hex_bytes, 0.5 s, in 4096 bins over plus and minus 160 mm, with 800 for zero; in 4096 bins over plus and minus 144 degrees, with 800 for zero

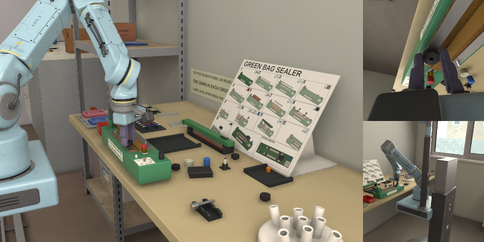R -155 336 954, 0 100 0, 46 0 89, 23. Base. Camera 417, 0 28 96, 100 0 0

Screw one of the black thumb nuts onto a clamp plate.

7FD7F58018008007FD7A8800800800
